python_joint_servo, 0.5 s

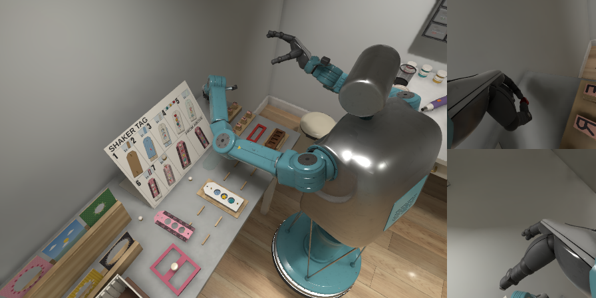R joints 85 9 -54 131 -8 -85 128, 502 58 423, 52 85 5, 80 -51 33, 96, tips 15 -12 123, 21 106 124, 4 106 125. L joints 84 22 -54 62 44 -70 24, 736 184 54, 0 0 -100, -99 13 0, 4, tips 18 -32 106, 19 -59 108, 6 -43 68. Torso joints 181. Base. Camera -120 711 975, 50 -36 -79, -58 -82 0
right.servo_j([1.479, 0.156, -0.935, 2.282, -0.132, -1.489, 2.242])
right.gripper.move(0.096)
right.move_thumb(0.015, -0.012, 0.123)
right.move_index(0.021, 0.106, 0.124)
right.move_middle(0.004, 0.106, 0.125)
left.servo_j([1.466, 0.376, -0.935, 1.088, 0.776, -1.228, 0.415])
left.gripper.move(0.004)
left.move_thumb(0.018, -0.032, 0.106)
left.move_index(0.019, -0.059, 0.108)
left.move_middle(0.006, -0.043, 0.068)
torso.move(0.181)
base.move(0.000, 0.000, 0.000)

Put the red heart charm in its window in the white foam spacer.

right.servo_j([1.479, 0.155, -0.936, 2.282, -0.133, -1.489, 2.242])
left.servo_j([1.421, 0.629, -0.871, 1.542, 0.855, -1.320, 0.314])
left.gripper.move(0.000)
left.move_thumb(0.017, -0.034, 0.105)
left.move_index(0.018, -0.055, 0.106)
left.move_middle(0.006, -0.043, 0.067)
